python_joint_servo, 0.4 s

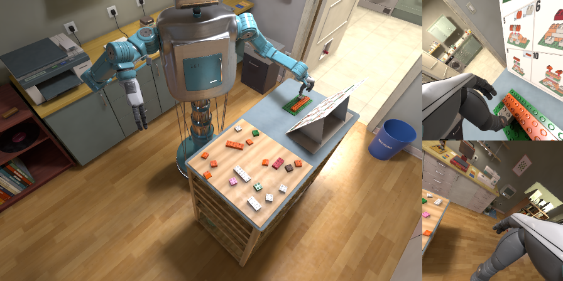R joints 78 55 -36 109 67 -105 38, 476 -318 442, 0 0 -100, 100 0 0, 96, tips 15 -12 123, 21 106 124, 4 106 125. L joints -28 33 37 111 6 -97 87, 175 621 73, 0 0 -100, 32 -95 0, 51, tips 16 -14 125, 24 -80 126, 7 -80 126. Torso joints 432. Base. Camera 1141 -232 1099, -59 15 -80, 26 96 -1
right.servo_j([1.369, 0.962, -0.636, 1.903, 1.165, -1.835, 0.658])
right.gripper.move(0.096)
right.move_thumb(0.015, -0.012, 0.123)
right.move_index(0.021, 0.106, 0.124)
right.move_middle(0.004, 0.106, 0.125)
left.servo_j([-0.492, 0.579, 0.643, 1.930, 0.108, -1.701, 1.524])
left.gripper.move(0.051)
left.move_thumb(0.016, -0.014, 0.125)
left.move_index(0.024, -0.080, 0.126)
left.move_middle(0.007, -0.080, 0.126)
torso.move(0.432)
base.move(0.000, 0.000, 0.000)

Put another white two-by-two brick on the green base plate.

right.servo_j([1.371, 0.960, -0.636, 1.902, 1.166, -1.837, 0.658])
left.servo_j([-0.544, 0.605, 0.538, 2.063, 0.122, -1.610, 1.434])
left.gripper.move(0.052)
left.move_thumb(0.016, -0.014, 0.124)
